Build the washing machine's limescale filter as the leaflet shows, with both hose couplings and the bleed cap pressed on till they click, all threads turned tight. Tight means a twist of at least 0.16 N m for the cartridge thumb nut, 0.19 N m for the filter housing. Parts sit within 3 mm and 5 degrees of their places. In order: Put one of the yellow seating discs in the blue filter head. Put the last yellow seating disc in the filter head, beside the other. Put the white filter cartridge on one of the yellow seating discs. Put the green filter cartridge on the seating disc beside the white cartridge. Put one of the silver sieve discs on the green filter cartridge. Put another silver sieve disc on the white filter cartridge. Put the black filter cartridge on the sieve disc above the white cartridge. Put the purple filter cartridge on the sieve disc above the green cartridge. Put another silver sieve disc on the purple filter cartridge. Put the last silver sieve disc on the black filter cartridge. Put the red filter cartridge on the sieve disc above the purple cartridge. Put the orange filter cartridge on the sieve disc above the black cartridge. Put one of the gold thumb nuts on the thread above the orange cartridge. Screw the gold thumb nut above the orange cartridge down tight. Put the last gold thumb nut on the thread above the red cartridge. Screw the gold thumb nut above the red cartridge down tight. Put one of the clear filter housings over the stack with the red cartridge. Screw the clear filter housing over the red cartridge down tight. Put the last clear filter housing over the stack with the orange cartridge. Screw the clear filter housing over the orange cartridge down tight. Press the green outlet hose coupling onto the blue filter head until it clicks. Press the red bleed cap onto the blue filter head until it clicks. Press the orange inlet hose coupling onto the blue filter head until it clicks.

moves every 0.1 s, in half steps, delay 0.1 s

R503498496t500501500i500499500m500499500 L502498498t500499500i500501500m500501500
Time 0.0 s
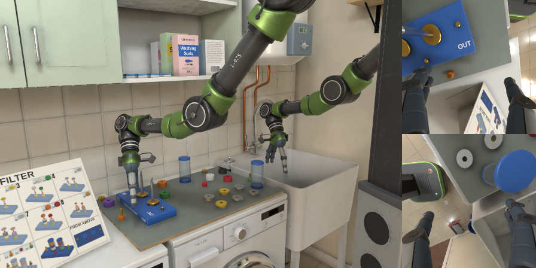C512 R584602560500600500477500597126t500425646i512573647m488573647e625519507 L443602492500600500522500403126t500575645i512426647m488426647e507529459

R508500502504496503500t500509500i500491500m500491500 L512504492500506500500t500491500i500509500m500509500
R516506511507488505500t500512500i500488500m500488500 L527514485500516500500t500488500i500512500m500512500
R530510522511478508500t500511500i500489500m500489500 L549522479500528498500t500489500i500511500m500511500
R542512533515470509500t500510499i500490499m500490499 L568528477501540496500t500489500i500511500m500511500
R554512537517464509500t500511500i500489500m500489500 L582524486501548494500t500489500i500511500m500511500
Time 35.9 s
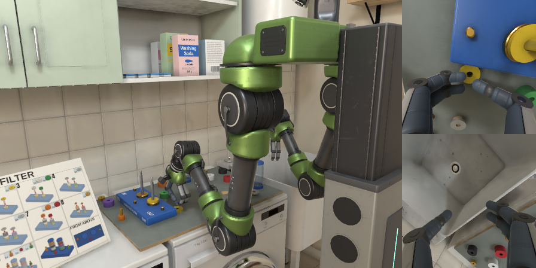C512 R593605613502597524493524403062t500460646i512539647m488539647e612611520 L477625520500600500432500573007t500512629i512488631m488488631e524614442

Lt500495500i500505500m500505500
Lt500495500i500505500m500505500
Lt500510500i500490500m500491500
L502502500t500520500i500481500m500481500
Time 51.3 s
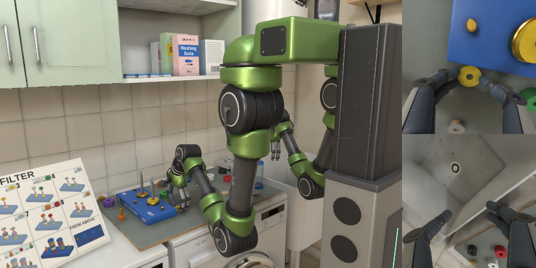C512 R593605613502597524493524403062t500460646i512539647m488539647e612611520 L479629520499600501430499572035t500528646i512475646m488475646e526615439

L553504437498498498500
L557504426t500497500
L555504417498494498500t500496499
L546504409498492500500t500495499
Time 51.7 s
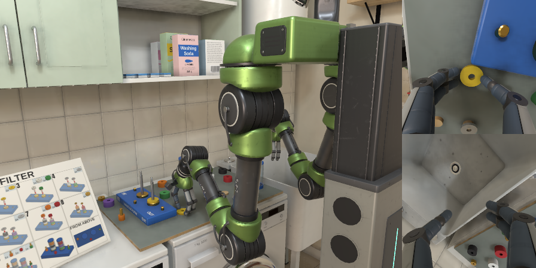C512 R593605613502597524493524403062t500460646i512539647m488539647e612611520 L487628510499600501430499571037t500529646i512475647m488475646e531616429

L529504404498486500500t500495499
L509504402498482500500t500495499
L484504403498476498500
L468502406498472498500
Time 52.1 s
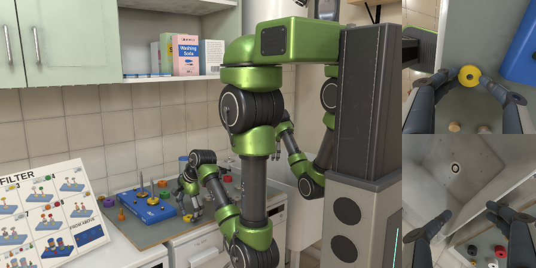C512 R593605613501597524493524403062t500460646i512539647m488539647e612611520 L489629496499600501424499565033t500525645i512474647m488474646e537616417

L452502411498470498500t500498500i500501499
L443502415498470500500m500501500
L436502420498470500500
L432502423498472500500t500499500m500502500
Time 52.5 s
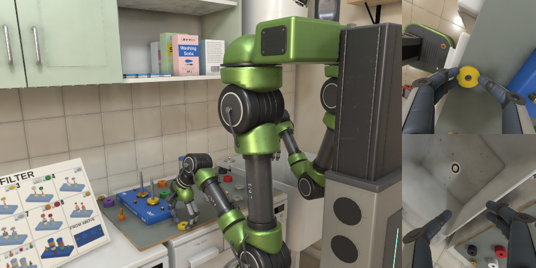C512 R593605613501597524493524403062t500460646i512539647m488539647e612611521 L483629485500600501416500555033t500524645i512475647m488473647e542615414

L429502425498472500500t500500501
L427502426498472502500m500503500
L426502428498472502500t500501501
L426502428498472502500m500504500
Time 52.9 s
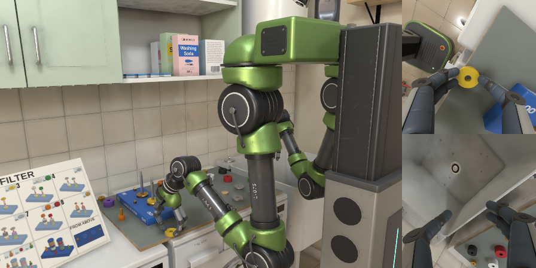C512 R593605613501597524493524403062t500460646i512539647m488539647e612611521 L472629475500600501409500542034t500525646i512475646m488473647e543615417

L428502431498472500500
L430502433500474500500t500500499m500505499
L436502441500476502500
L447502449498480502500m500505499
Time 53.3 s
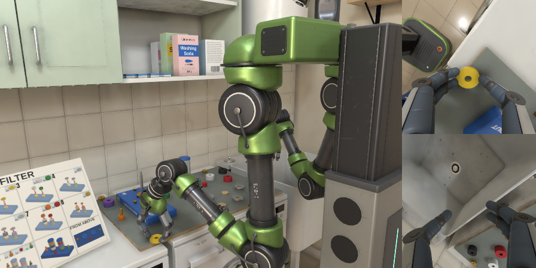C512 R593605613501597524493524403062t500460646i512539647m488539647e612611521 L461629465501600501404500529035t500526646i512475646m488474647e541616421

L459500461498484502500
L471500472m500505499
hold
L492500490
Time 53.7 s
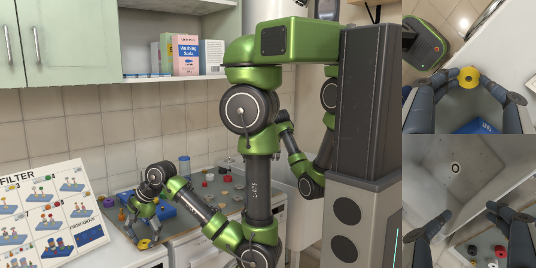C512 R593605613502597524493524403062t500460646i512539647m488539647e612611521 L455629460500600500402500521035t500527645i512475646m488474647e539616423

L497500493500498500500
hold
hold
Lt500498500
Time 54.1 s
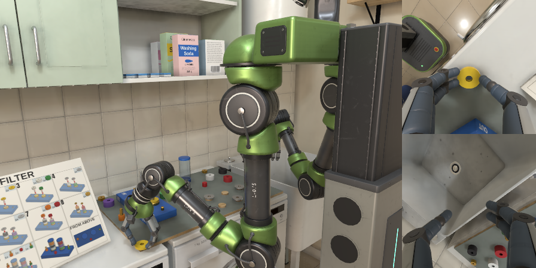C512 R593605613502597524493524403062t500460646i512539647m488539647e612611520 L454629459500600500402500520035t500527645i512475646m488475647e539616423

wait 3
Lt500497500
hold
hold
L501502496
L499502494
L500502492t500497499
L500502490
hold
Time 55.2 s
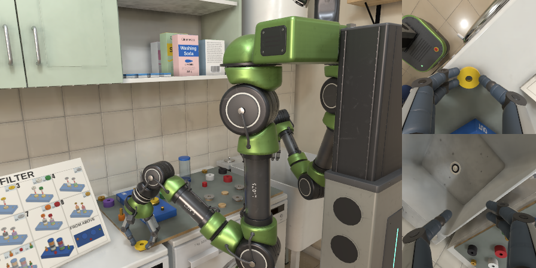C512 R593605613502597524493524403062t500460646i512539647m488539647e612611520 L454629459500600500402500520034t500526646i512475646m488475647e539616423

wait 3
Lt500497499
hold
Lt500500499i500497501m500501500
L500500500t500505500i500493500m500495500
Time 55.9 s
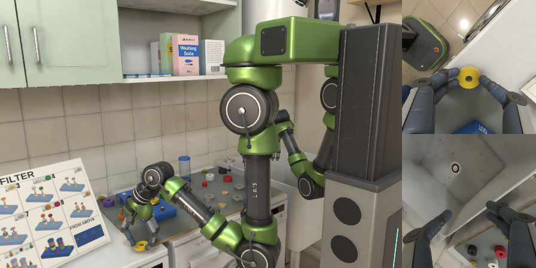C512 R593605613502597524493524403062t500460646i512539647m488539647e612611521 L454629458500600500402500520034t500527645i512475646m488475647e539616423

L502498502t500506500m500494500
L501500504t500506500m500494500
L501502504m500496500
L502506502
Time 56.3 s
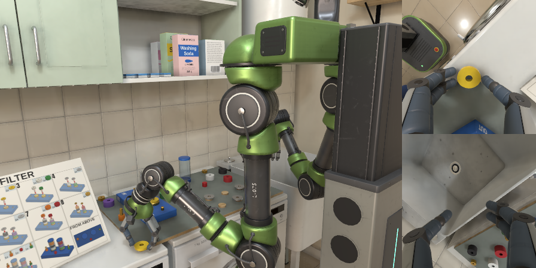C512 R593605613502597524493524403062t500460646i512539647m488539647e612611520 L454629459500600500402500520047t500533645i512468646m488469647e539616423

L500508500
hold
L500504498
hold
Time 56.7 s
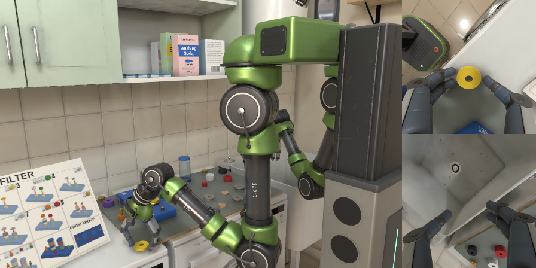C512 R593605613502597524493524403062t500460646i512539647m488539647e612611521 L454630459500600500402500520048t500534645i512468646m488468647e539616422

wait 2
L500502498t500496500i500505500m500505500
L501504496
Lt500496500m500505500
Lt500496500i500505500m500505500
